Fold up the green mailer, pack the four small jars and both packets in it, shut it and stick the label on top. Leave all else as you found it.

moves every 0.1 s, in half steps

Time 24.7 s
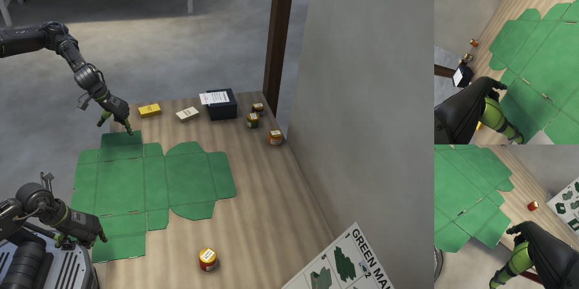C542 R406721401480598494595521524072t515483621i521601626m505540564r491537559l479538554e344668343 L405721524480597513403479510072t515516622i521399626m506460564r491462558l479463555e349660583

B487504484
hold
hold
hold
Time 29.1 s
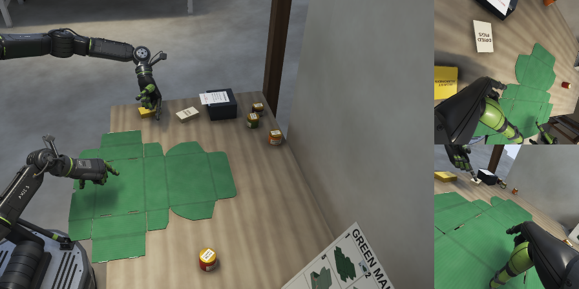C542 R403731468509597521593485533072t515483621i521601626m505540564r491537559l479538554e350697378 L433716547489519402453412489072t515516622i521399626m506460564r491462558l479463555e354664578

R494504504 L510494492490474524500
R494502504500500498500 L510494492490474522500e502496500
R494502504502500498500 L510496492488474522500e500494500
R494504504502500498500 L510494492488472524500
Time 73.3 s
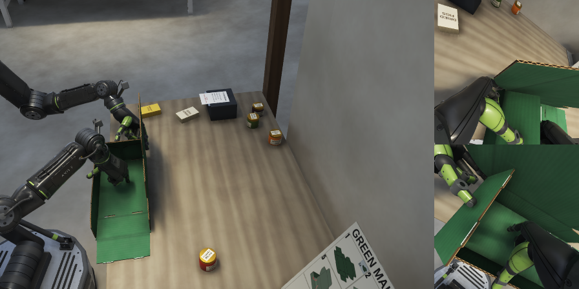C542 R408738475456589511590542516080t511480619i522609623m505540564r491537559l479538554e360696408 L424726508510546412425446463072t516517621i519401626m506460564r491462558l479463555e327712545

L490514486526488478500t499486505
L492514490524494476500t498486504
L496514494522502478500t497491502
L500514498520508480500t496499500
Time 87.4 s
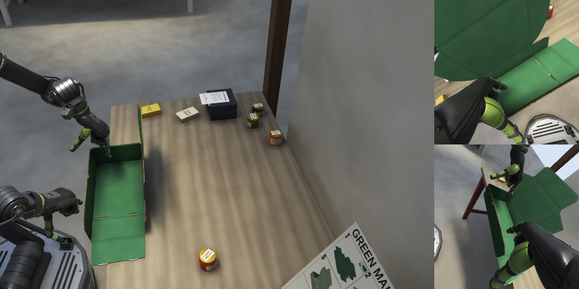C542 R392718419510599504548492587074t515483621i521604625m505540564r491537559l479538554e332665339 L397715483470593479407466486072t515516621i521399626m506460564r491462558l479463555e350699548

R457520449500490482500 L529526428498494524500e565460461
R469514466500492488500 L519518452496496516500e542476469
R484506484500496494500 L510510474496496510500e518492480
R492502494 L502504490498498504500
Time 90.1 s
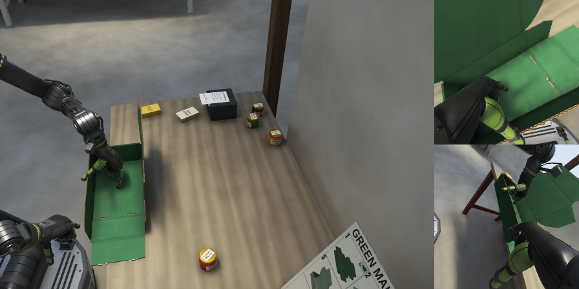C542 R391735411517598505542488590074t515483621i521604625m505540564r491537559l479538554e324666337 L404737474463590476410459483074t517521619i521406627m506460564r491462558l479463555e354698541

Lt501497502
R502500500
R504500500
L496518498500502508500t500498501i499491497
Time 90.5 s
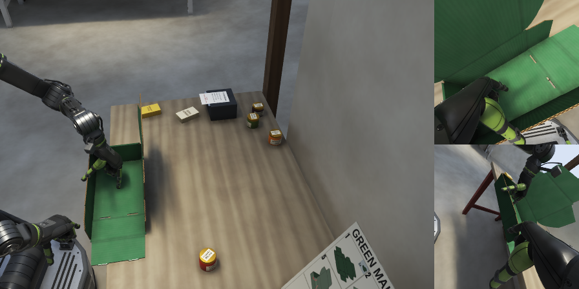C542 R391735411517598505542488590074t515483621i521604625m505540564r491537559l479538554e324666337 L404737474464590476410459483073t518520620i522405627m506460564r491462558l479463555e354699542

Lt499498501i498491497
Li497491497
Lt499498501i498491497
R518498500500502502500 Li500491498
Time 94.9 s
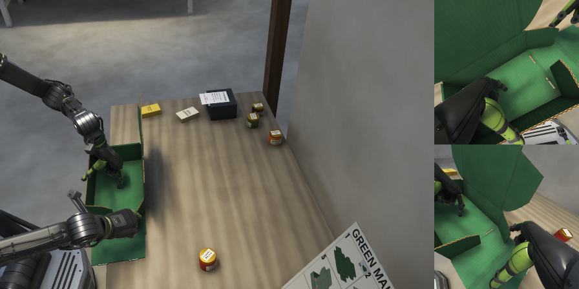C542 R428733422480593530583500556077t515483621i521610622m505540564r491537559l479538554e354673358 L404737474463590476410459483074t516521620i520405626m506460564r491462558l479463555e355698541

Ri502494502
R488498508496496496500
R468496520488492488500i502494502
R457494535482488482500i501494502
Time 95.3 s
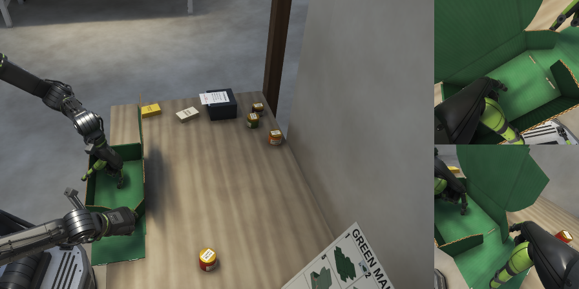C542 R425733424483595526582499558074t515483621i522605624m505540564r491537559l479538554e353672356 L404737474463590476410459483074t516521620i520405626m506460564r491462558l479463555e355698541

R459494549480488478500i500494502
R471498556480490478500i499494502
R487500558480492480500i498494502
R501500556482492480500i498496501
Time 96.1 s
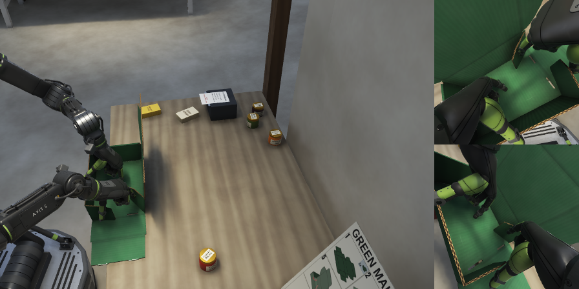C542 R424733444512599498572493569073t515483621i520603625m505540564r491537559l479538554e360675366 L404737474463590476410459483074t516521620i520405626m506460564r491462558l479463555e355698541

R510500510496498494500i504505499
R492498490504502504500i503497501
R471496464514506518500i501494502
R469494450518508524500i498495502
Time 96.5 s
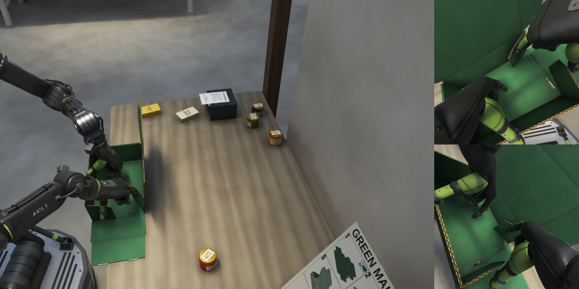C542 R423732442508600501573493568073t515483621i524603625m505540564r491537559l479538554e359674363 L404737474463590476410459483074t516521620i520405626m506460564r491462558l479463555e355698541

R483496454516508520500i496495502
R495498462514506516500i497499500
R499498464512504516500i499504498
R501496462512506516500i501507498
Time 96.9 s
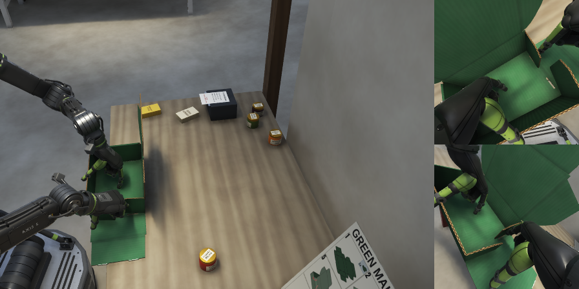C542 R420732433495599512577496564071t515483621i520598627m505540564r491537559l479538554e354671357 L404737474463590476410459483074t516521620i520405626m506460564r491462558l479463555e355698541

R503494458514510516500
R503494456514514516500
R503494456514514516500
R505494456514514516500
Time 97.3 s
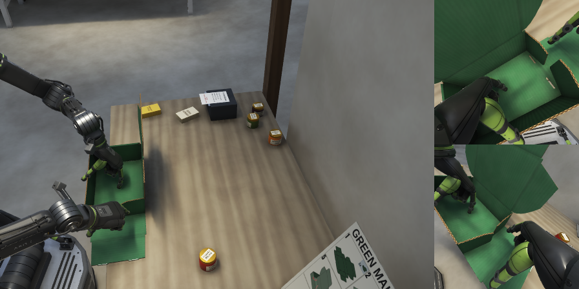C542 R420731424486596524583499556074t515483621i521605624m505540564r491537559l479538554e350670352 L404737474463590476410459483074t516521620i520405626m506460564r491462558l479463555e355698541

R505494456514514516500
R505496456516514514500
R505496458516518510500
R505498458516522508500
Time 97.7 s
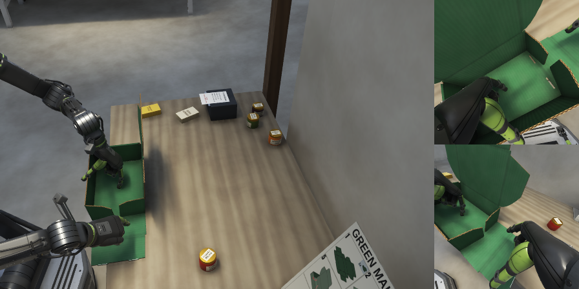C542 R421730414480591537589501546075t515483621i521605624m505540564r491537559l479538554e346670349 L404737474463590476410459483074t516521620i520405626m506460564r491462558l479463555e355698541

R507498458518524508500
R507500460518522508500e478498484
R505500460516522506500
R505500462516522506500
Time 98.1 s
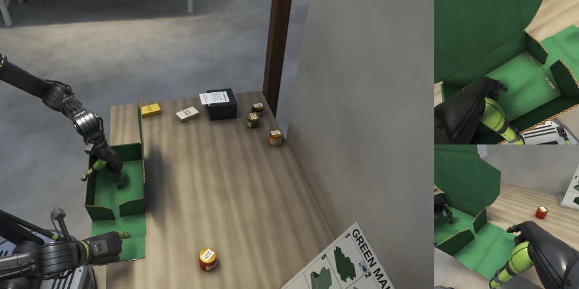C542 R423729405484584552595500530075t515483621i521605624m505540564r491537559l479538554e341670346 L404737474463590476410459483074t516521620i520405626m506460564r491462558l479463555e355699541

R505498466516520506500
R504500472512516506500
R502498484506510502500
R502498496502504500500
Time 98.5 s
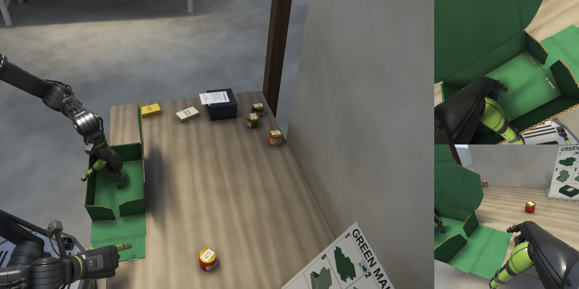C542 R424729399488578561598501518075t515483621i521605624m505540564r491537559l479538554e337671344 L404737474463590476410459483074t515521620i520405626m506460564r491462558l479463555e355699541

hold
R500500502
hold
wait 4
R498500504
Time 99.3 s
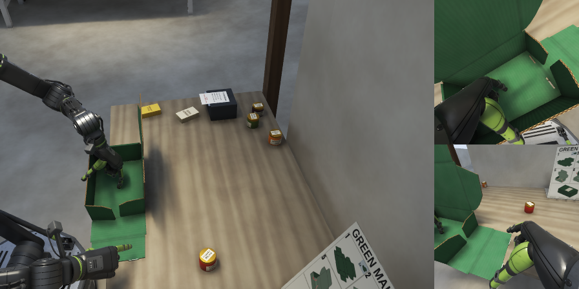C542 R424729399488578561598501518075t515483621i521605624m505540564r491537559l479538554e337671344 L404737474463590476410459483074t515521620i520405626m506460564r491462558l479463555e355699541

hold
hold
R500498500
R502500500502502500500
R512510494506508494500
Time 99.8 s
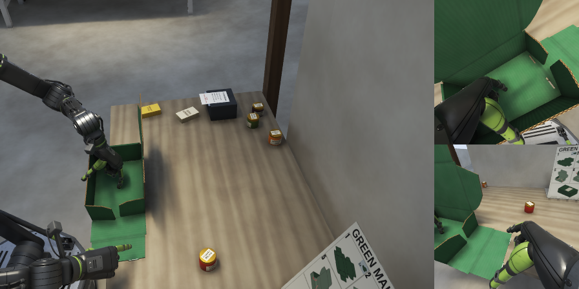C542 R424729399488578562599501517075t515483621i521605624m505540564r491537559l479538554e337671344 L404737474463590476410459483074t515521620i520405626m506460564r491462558l479463555e355699541

R522522486510516486500
R526526482512522482500
R524528482512522482500
R514534490510516484500
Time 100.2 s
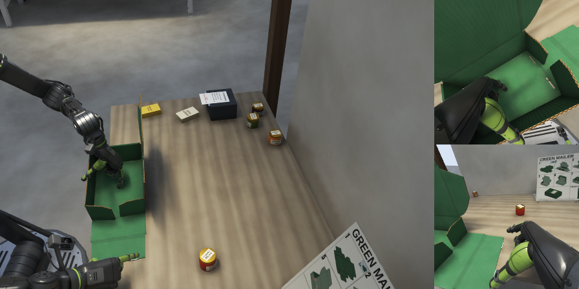C542 R429735395506573568599488503075t515483621i521605624m505540564r491537559l479538554e334679347 L404737474463590476410459483074t515521620i520405626m506460564r491462558l479463555e355699541

R504542496506512486500
R500544500504510486500
R498540502502510486500
R494526512500514490500
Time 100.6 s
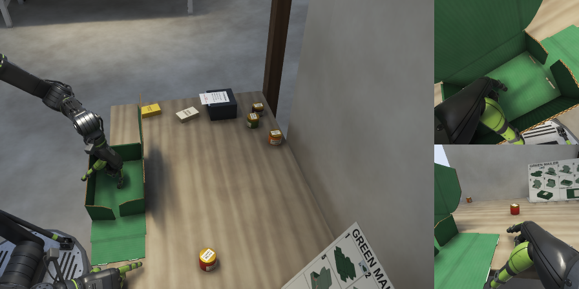C542 R430744395519569569597478495075t515483621i521605624m505540564r491537559l479538554e329690353 L404737474463590476410459483074t516521620i520405626m506460564r491462558l479463555e355699541

R492508520500520496500
R492500526500524498500
R492498526500522500500
R496492524502510510500t502501501
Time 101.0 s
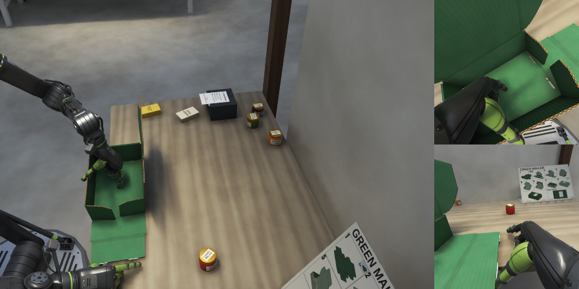C542 R429745398532569565595476479074t510484621i521605624m505540564r491537559l479538554e325689351 L404737474463590476410459483074t515521620i520405626m506460564r491462558l479463555e355699541

R502484524506498518500t509500501
R506482522506494522500t516498501
R506484524506494524500
R508482518508496528500t514499500
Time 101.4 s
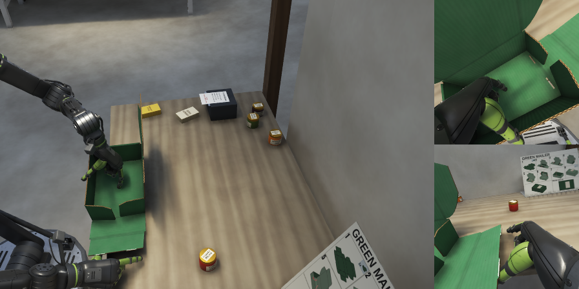C542 R430742402519570569598490482075t520483621i521605624m505540564r491537559l479538554e337675346 L404737474463590476410459483074t515521620i520405626m506460564r491462558l479463555e355699541

R510480514512494532500t506500500
R510478514515492534500t504500500
R510478516515492534500
R514482522512492528500
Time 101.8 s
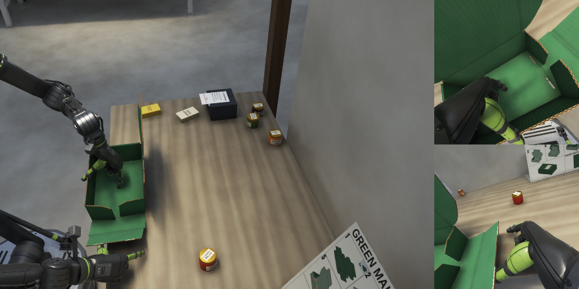C542 R431737406500564577598516487075t525483621i521605624m505540564r491537559l479538554e347666348 L404737474463590476410459483074t515521620i520405626m506460564r491462558l479463555e355699541

R518488528512490524500
R520488528512490522500
R522488528512490522500
R518488526510492520500
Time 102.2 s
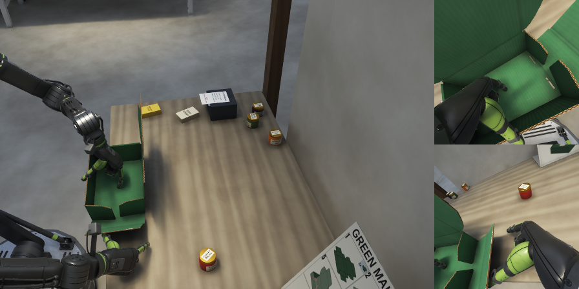C542 R435735411483554582594533497075t524483621i521605624m505540564r491537559l479538554e355667355 L404737474463590476410459483074t515521620i520405626m506460564r491462558l479463555e355699541

R516490524508494518500
R510494518506496512500
R506496510504496506500
R502498504
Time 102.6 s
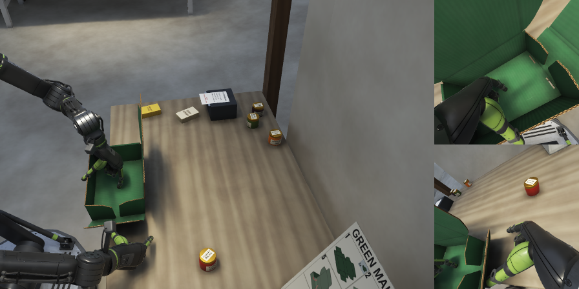C542 R437733415475548584591542503075t524483621i521605624m505540564r491537559l479538554e360668360 L404737474463590476410459483074t515521620i520405626m506460564r491462558l479463555e355699541

R500498502500500502500
hold
hold
R494494530502496488500e486520498
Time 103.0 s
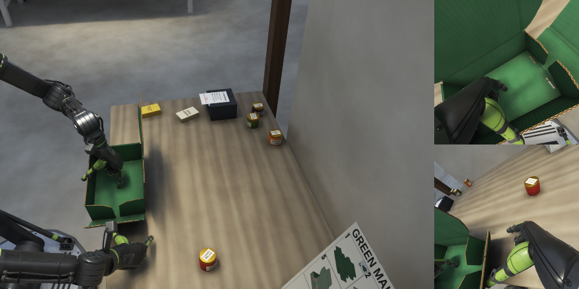C542 R437733415475548584591541504075t525483621i521605624m505540564r491537559l479538554e360668361 L404737474463590476410459483074t515521620i520405626m506460564r491462558l479463555e355699541

R489488556506492478500
R485488566506490474500
R487486566508488474500
R489490566508482486500
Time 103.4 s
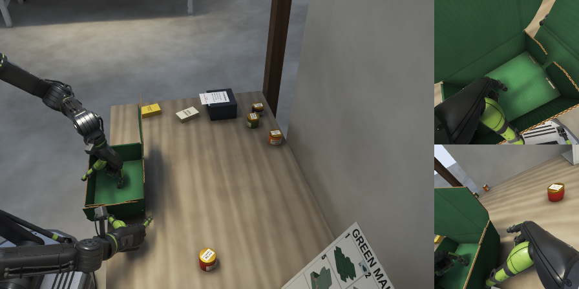C542 R434731429476548584596524514075t525482621i521605624m505540564r491537559l479538554e357674361 L404737474463590476410459483074t515521620i520405626m506460564r491462558l479463555e355698541

R493496562506474500500
R495500562506470506500
R495498558506474510500
R493494538502488516500
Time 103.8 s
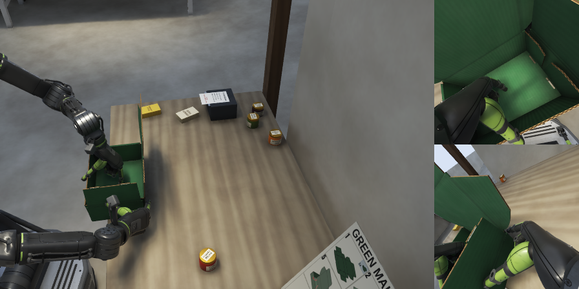C542 R432730442457542580590528534076t525482621i521605624m505540564r491537559l479538554e364677373 L404737474463590476410459483074t515521620i520405626m506460564r491462558l479463555e355698541

R492490516496502522500
R490490506492510524500
R492490504492510524500
R492490504494510524500e508474490
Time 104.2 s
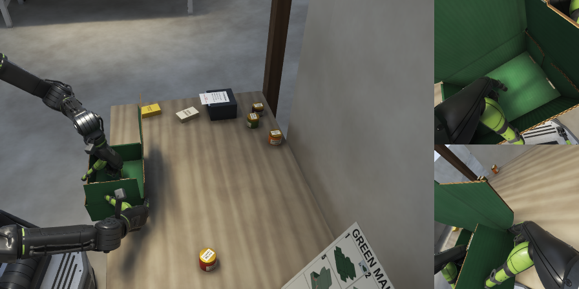C542 R431728443454537581585545527077t525482621i522608624m505540564r491537559l479538554e366674373 L404737474463590476410459483074t515521620i520405626m506460564r491462558l479463555e354698541

R492490506494508522500i499498501
R492494506496506516500i498495501
R492496504496502508500i497492502
R494498502498500504500i496494502
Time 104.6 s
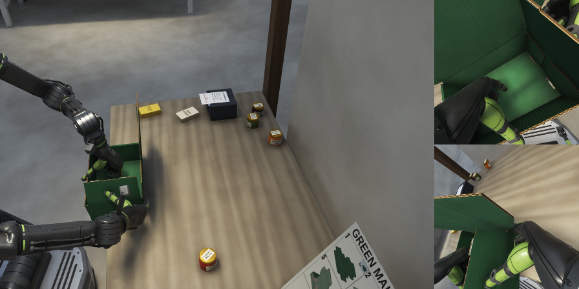C542 R430726444454535582581553523077t525482621i521608623m505540564r491537559l479538554e367670372 L404737474463590476410459483074t515521620i520405626m506460564r491462558l479463555e354698541

hold
hold
hold
R494502504498502500500
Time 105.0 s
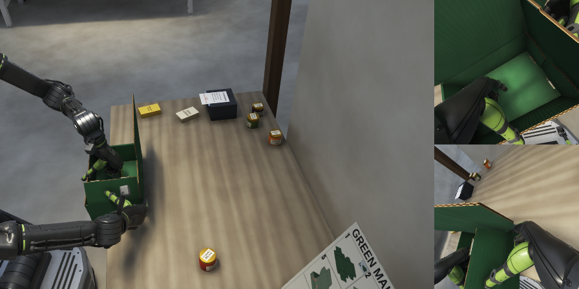C542 R430726444454534582581554523077t525482621i520608623m505540564r491537559l479538554e367670372 L404737474463590476410459483074t515521620i520405626m506460564r491462558l479463555e354698541

R490500508496514496500 L496516502
R484498512492524492500 L500516502
R480500514490526486500
R480504516490522482500i502497501 Li502500501
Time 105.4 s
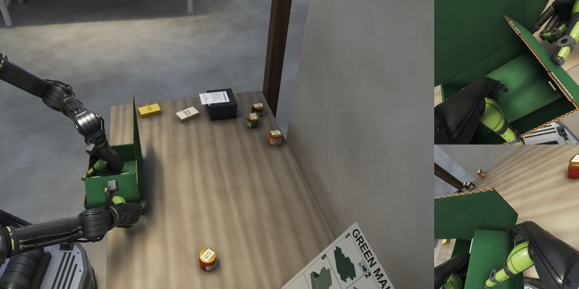C542 R429727445471542586588547506077t525482621i519608623m505540564r491537559l479538554e364667364 L405738474463590476410459483074t515523619i520408626m506460564r491462558l479463555e355698541

R482508518488518478500i504496502 Li502501501
R484510518488516476500i505493503 Li503500501
R484512516490512474500i505494502 Li504495499
R484512514492506474500i503494502 Li505491498
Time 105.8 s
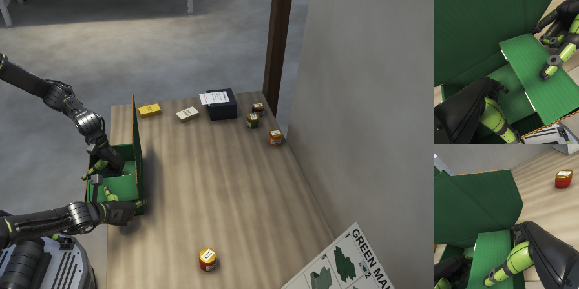C542 R428729447487551585594534494078t528482621i524609623m505540564r491537559l479538554e366656363 L405738474463590477410459483074t515524618i520411627m506460564r491462558l479463555e355698541

R488512508490496474500i500492503 Li505491499
R494512508488490476500e522476528
R498512508488490480500e516490524
R500510508488492482500e514492522
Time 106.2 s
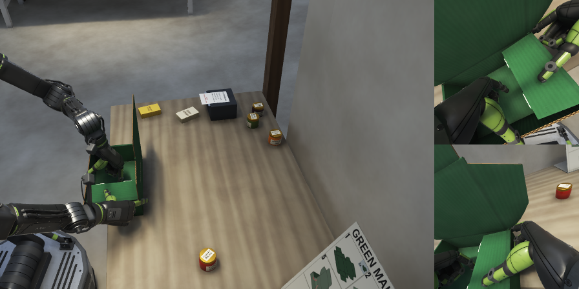C542 R429731447494559580599516495077t531482621i523607624m505540564r491537559l479538554e372648368 L405738474463590476411459483074t515524618i522410628m506460564r491462558l479463555e355698541

R500508508492494486500
R498506508494496492500 Li497490498
Li496490498
Li496490498
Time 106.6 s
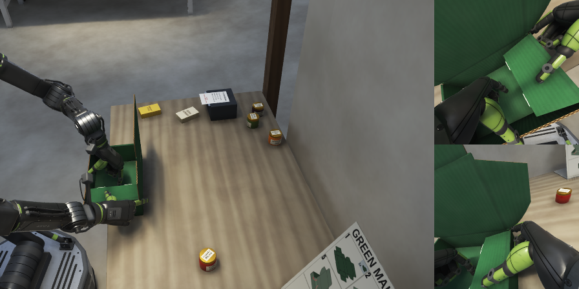C542 R429732447497562578599512495077t531481620i523606624m505540564r491537559l479538554e373647371 L405738473463590476410459484074t514523618i519410628m506460564r491462558l479463555e355698541

hold
Ri497500500 Li500490498
Ri495500500 L494514506i502490498
Ri495500500 L486500504
L480484502500500506500
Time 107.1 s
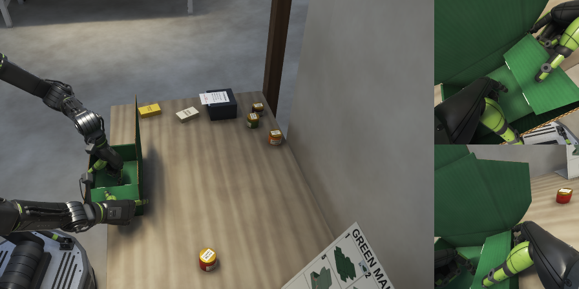C542 R429732448496562578599512495078t530481620i518608623m505540564r491537559l479538554e373646371 L404737474462589476411458484073t514521620i520406627m506460564r491462558l479463555e355698541

Ri500496501 L494470502500510502500i501492498
Ri504495502 L510458502498520496500t500499500i501496499
L518456504496524494500
L518458504496524492500i500499500
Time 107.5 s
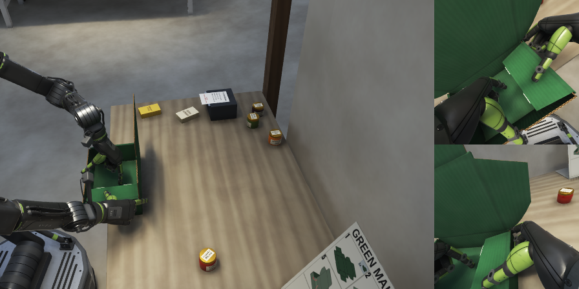C542 R429732448496562578599512496077t530479620i521603625m505540564r491537559l479538554e373646371 L405730474461590480409459495075t515519620i521397625m506460564r491462558l479463555e357696543

L516460502492524492500
L514460500488522490500i500499500
L514460502486522490500i500498499
L514462498484522490500i500497499
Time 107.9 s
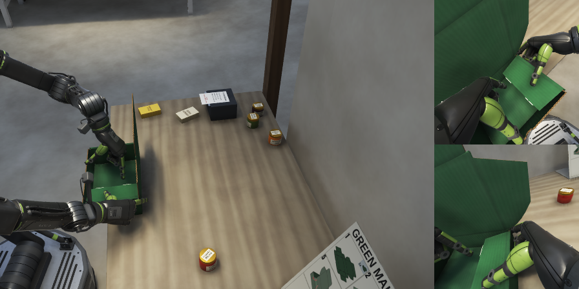C542 R429732448496562578599512496077t530479620i521603625m505540564r491537559l479538554e373646371 L409722474464591480407466515076t515518620i521396625m506460564r491462558l479463555e359692546

L518478486482522492500
L524496474482520492500i500497499
L526506470482518492500
L524508470482516494500
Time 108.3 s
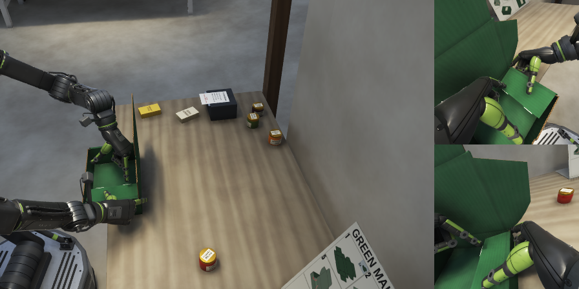C542 R429732448496562578599512496077t530479620i521603625m505540564r491537559l479538554e373646371 L414720469465590473409475533076t515518620i521394624m506460564r491462558l479463555e360692545

L516518472488510496500
L506528474
L500536480
R496500502500500498500 L500538486e498506490
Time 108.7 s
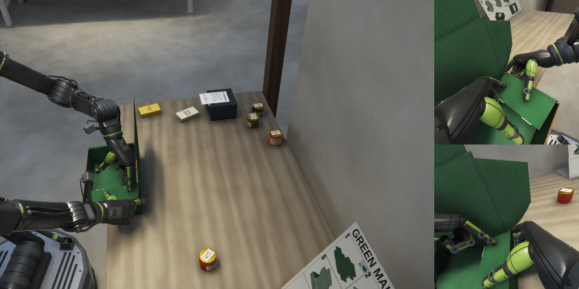C542 R429732448496562578599512496075t528481621i521603625m505540564r491537559l479538554e373646371 L417725463465589470410478539076t515518620i521395625m506460564r491462558l479463555e360694540

R494498504500508500500t500501501i500505498e506492510 L498534490i501498499
R492498504498518504500i499507497e514476524 L498528490i501497499
R492498502498524504500i499506498e516468530 L498522488i500496498
R494498502496522504500i499506498e514478528 L498520486i500496498
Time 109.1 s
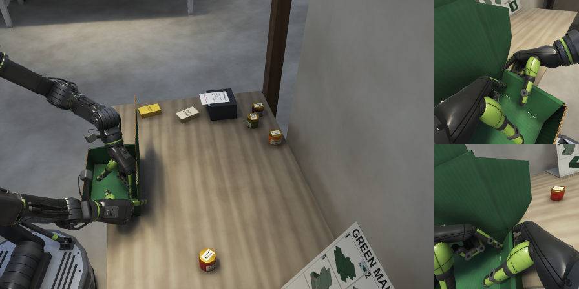C542 R428732448503563578598514485076t528482621i520607624m505540564r491537559l479538554e375642375 L417731461466589470410479538076t515518620i521395625m506460564r491462558l479463555e359695539

R496500504496514504500i501505498 L500522476i500496498
R496502506i501499500 L502522468
Ri501497501 L501512466i501496498
Ri500496501m500499503 L500508468i505496499
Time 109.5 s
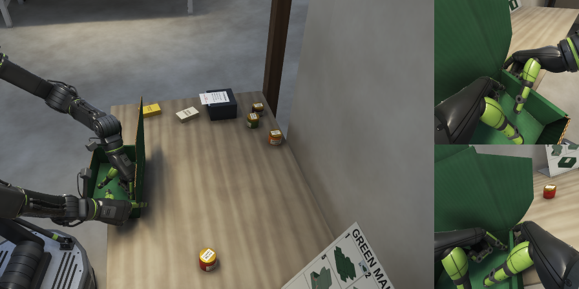C542 R428732448507564577596516478077t528482621i521608623m505541562r491537559l479538554e376640376 L419734456467589470410479537073t515518620i516401626m506460564r491462558l479463555e360695534

Ri501496501m500499504 L497508466i505496499
Rm500499505 L495508464i505496499
Ri501498501m500500507 L491508460i504496499
Ri502500500m501500507 L491508456i504495499r499500501
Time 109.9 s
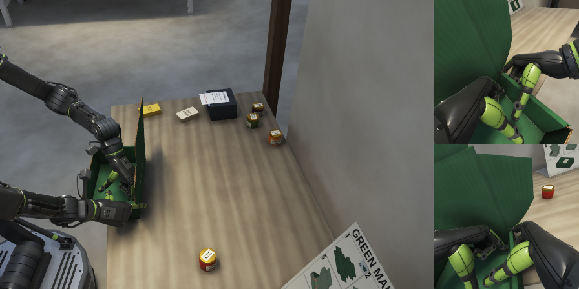C542 R428732446508564577596516477075t528482621i521606624m505539562r491537559l479538554e376641376 L421734453469590470408480535069t515518620i511410627m506460564r491462558l479463555e361695531

R494500520500496500500m501501507 L491508452i504495500
L489508452i504495500r498501501
Rt501500500
Ri500501500m500501505 L490498476i504493499r500501500
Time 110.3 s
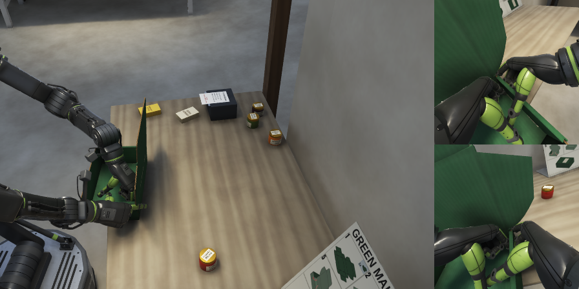C542 R429733446508564577596516477074t524484622i522606624m506540564r491537559l479538554e376641375 L421736448468590471409478535069t514520619i512413628m506460564r489463559l479463555e362695527

Ri500501499 Li504492499r501500499
Ri499501499m500501504 Li504493499r502499499
Ri499500500m500500503 Li504495499r501499500
R494502522i499495502m500499503 L490498478r500499500
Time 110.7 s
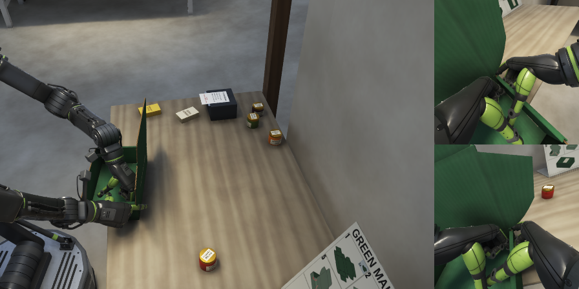C542 R428733446508564577596516477074t524485622i521606623m506541564r491537559l479538554e376641375 L421736448467590471409478535070t514521619i512413628m506460564r491462558l479463554e362695526

R494512524m500498503 L490500478i504495500
R494518524i500494502m499497503 L488500482i504495500r498500500
R492512524i501495502 L486498494
R490500524 L484496506496508504500i504495500
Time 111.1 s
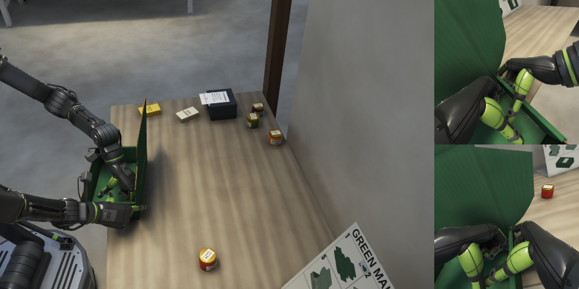C542 R429734446509564577596515477072t527483621i521602626m505538563r491537559l479538554e376642376 L420736449467590471409479535068t515519620i512411628m506460564r489462559l479463554e362695527

R490492522t502499499i502500500m500501503 L486494518i504495499r500501500
R494488516t504500500i501504499m501504503 L488492526r501500500
R496490510t504500500i501509497m502505502 L489486534i504496499
Rt503500500i500510497m502505501 L491484536i504496499r501500500
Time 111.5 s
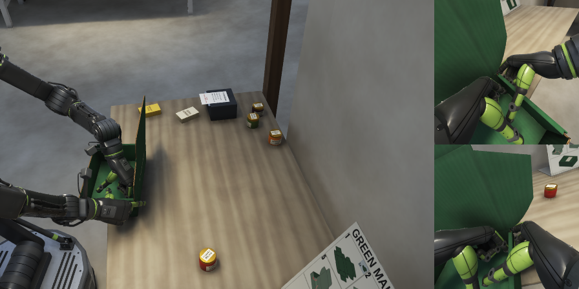C542 R428733449507564577596516478075t531483621i522604625m506541566r491537559l479538554e377641377 L418734454466589470410478538068t515518620i515411628m506460564r490462559l479463554e360695532

Ri499506498m501501498 L494488528i504496499
Ri499499500m499498498 L496492516i504495499
Ri499497501m499497498 Lr499500500
Ri500497501
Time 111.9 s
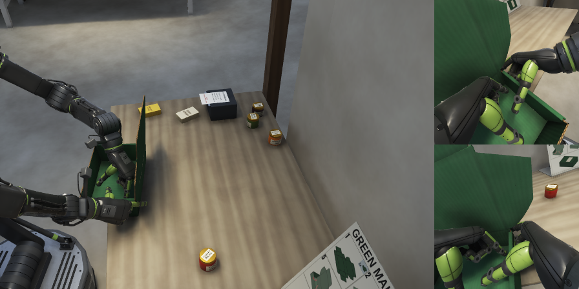C542 R428733449507564577596516478077t533482621i521607624m506541564r491537559l479538554e377641377 L418733458465589470410478538068t515518620i520411628m506460564r490462559l479463554e360695536

Ri500497501
Ri500498501
hold
hold
R498496500i500501500
